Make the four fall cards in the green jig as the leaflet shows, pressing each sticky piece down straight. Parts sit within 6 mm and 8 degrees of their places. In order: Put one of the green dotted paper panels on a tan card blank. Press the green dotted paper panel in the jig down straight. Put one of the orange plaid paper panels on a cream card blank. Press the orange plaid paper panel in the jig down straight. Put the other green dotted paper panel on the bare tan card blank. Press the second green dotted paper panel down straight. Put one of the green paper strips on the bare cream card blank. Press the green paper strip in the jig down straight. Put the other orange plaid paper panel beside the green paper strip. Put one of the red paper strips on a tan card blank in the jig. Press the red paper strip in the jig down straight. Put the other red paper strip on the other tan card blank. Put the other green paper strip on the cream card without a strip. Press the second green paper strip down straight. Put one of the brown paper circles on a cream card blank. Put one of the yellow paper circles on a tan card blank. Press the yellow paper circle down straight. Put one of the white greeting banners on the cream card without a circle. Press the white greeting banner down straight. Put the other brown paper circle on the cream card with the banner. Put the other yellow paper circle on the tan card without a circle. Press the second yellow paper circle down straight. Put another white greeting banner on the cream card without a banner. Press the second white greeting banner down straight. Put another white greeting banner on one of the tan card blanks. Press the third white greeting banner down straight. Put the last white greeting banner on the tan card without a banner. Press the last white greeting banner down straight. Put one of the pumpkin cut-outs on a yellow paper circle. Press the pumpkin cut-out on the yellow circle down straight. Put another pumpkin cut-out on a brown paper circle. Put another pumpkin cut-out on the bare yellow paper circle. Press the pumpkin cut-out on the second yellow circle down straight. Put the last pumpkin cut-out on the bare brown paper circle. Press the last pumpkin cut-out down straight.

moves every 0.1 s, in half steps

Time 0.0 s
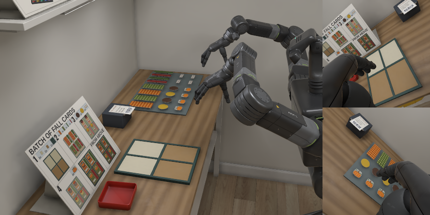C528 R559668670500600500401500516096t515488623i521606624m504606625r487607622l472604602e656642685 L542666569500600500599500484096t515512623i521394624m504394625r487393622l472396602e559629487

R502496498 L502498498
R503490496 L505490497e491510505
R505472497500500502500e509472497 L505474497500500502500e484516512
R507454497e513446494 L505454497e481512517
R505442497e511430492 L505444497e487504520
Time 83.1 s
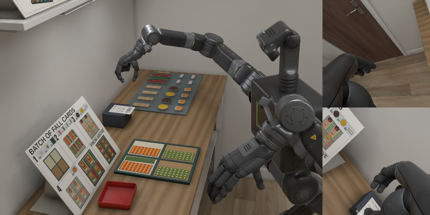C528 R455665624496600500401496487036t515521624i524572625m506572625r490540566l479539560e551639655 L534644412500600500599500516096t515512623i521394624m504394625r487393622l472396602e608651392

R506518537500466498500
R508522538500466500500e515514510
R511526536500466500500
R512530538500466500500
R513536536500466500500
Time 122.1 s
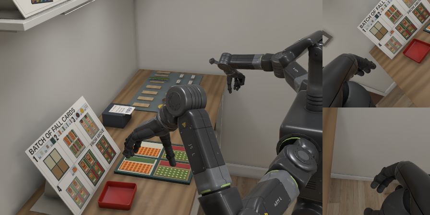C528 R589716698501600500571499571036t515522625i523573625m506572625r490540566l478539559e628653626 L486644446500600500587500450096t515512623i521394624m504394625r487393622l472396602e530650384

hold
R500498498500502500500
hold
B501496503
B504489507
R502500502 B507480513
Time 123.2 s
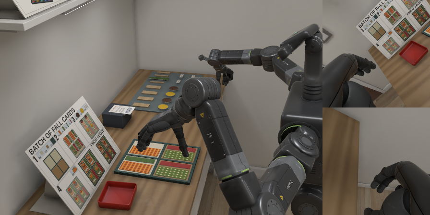C528 R574716717501600501565499576036t515522625i523573625m506572625r490540566l478539559e619654649 L495643456500600500591500458096t515512623i521394624m504394625r487393622l472396602e545650399

B521441539
B522437541
B523434542
B524431544
B524430545
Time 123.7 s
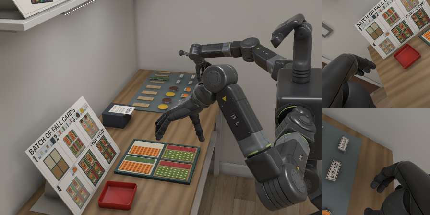C528 R547716742501600501553499585036t515522625i523573625m506572625r490540566l478539559e601654682 L507644473500600500596500472096t515512623i521394624m504394625r487393622l472396602e565650424

B524431544
B524432543
B523435542
B521439539
B520443537
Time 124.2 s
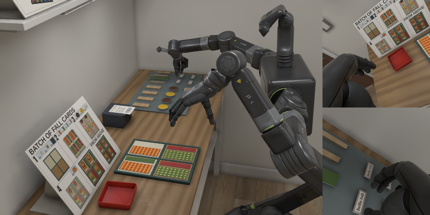C528 R514717765501600501539499592036t515522625i523573625m506572625r490540566l478539559e577654714 L517643493500600500599500487096t515512623i521394624m504394625r487393622l472396602e582650452

B517448533
B515454529
B513461525
B510469520
B507477515
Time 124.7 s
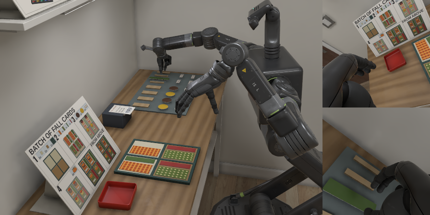C528 R491717777501600501529499596036t515522625i523573625m506572625r490540566l478539559e560653732 L521643507500600500600500497096t515512623i521394624m504394625r487393622l472396602e590651473

B505485510
hold
hold
hold
hold
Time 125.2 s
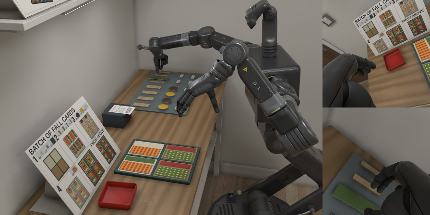C528 R487716778501600501528499596036t515522625i523573625m506572625r490540566l478539559e556653735 L522644508500600500600500499096t515512623i521394624m504394625r487393622l472396602e592651476

hold
hold
hold
hold
hold
R502516500
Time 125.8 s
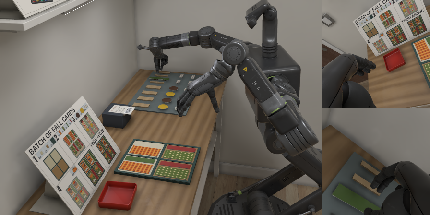C528 R487716778501600501528499596036t515522625i523573625m506572625r490540566l478539559e556654735 L522644508500600500600500499096t515512623i521394624m504394625r487393622l472396602e591650476

R502538500
R502554502
R500556502
R500546500
R500534498
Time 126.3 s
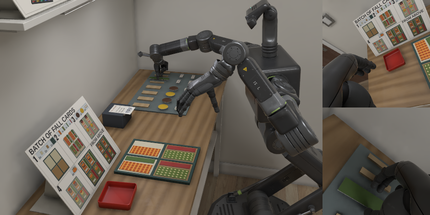C528 R487728779501600501528499596036t515522625i523573625m506572625r490540566l478539559e554659734 L522644508500600500600500499096t515512623i521394624m504394625r487393622l472396602e591650476

R502516500
hold
R502502500
Rt500503500i500498500m500497500
Rt500509500i500492500m500492500
